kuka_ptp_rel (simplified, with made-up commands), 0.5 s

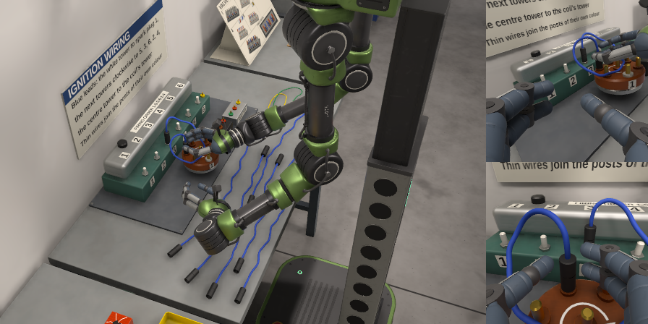R joints -27 -8 70 121 -28 -35, 527 11 117, 96 17 -20, 19 -98 7, 27, tips 0 -22 145, 12 22 146, -12 22 146. L joints 42 -11 76 63 -107 -44, 410 209 139, 80 -59 -10, -59 -75 -31, 27, tips 0 23 145, 12 -22 146, -12 -22 147. Torso joints 824. Base. Camera -192 1327 1420, 27 -68 -68, -93 -37 0

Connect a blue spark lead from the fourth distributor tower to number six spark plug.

R: PTP_REL {A1 -3.41, A2 -8.74, A3 12.76, A4 -3.14, A5 4.63, A6 5.02}
R: GRIP(27.5)
R: SET_thumb({thumb_x 0.0, thumb_y -1.0, thumb_z 0.1})
L: PTP_REL {A1 -2.66, A2 2.38, A3 7.87, A4 -16.81, A5 -1.57, A6 3.89}
L: GRIP(27.5)
